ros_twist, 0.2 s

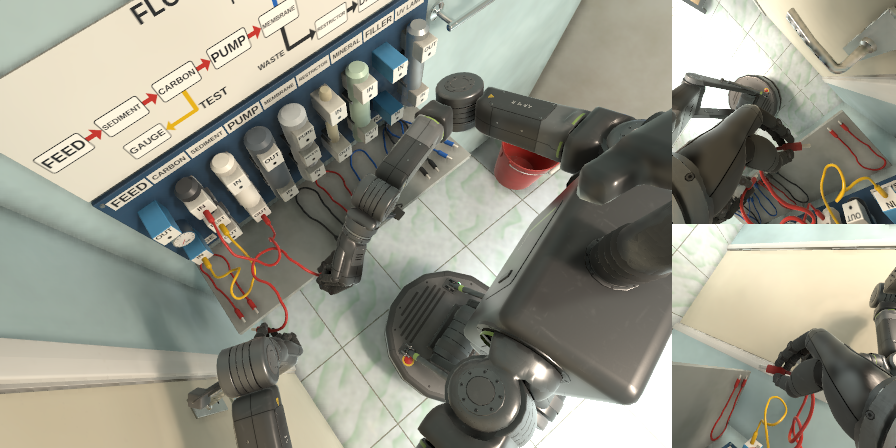R 354 202 207, 57 51 -64, -75 63 -17, 7, tips 16 35 124, 23 57 125, 6 55 125, -10 43 56, -22 42 51. L 369 364 225, 68 -32 -66, 64 -19 74, 6, tips 14 -35 124, 24 -56 126, 7 -57 125, -10 -43 56, -22 -42 51. Base. Camera 151 279 972, 31 -23 -92, -79 -61 -11

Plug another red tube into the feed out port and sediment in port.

right_twist: {linear: {x: -0.042, y: 0.064, z: 0.164}, angular: {x: -0.13, y: -1.82, z: 0.60}}
right_gripper: {position: 0.000}
right_thumb: {thumb_x: 0.000, thumb_y: 0.000, thumb_z: 0.000}
right_index: {index_x: 0.000, index_y: 0.000, index_z: 0.000}
right_middle: {middle_x: 0.000, middle_y: 0.000, middle_z: 0.000}
right_ring: {ring_x: 0.000, ring_y: 0.000, ring_z: 0.000}
right_little: {little_x: 0.000, little_y: 0.000, little_z: 0.000}
left_twist: {linear: {x: 0.045, y: 0.067, z: 0.126}, angular: {x: 0.80, y: -0.59, z: -1.27}}
left_gripper: {position: 0.000}
left_thumb: {thumb_x: 0.000, thumb_y: 0.000, thumb_z: 0.000}
left_index: {index_x: 0.000, index_y: 0.000, index_z: 0.000}
left_middle: {middle_x: 0.000, middle_y: 0.000, middle_z: 0.000}
left_ring: {ring_x: 0.000, ring_y: 0.000, ring_z: 0.000}
left_little: {little_x: 0.000, little_y: 0.000, little_z: 0.000}
cmd_vel: {linear: {x: 0.000, y: 0.000}, angular: {z: 0.00}}
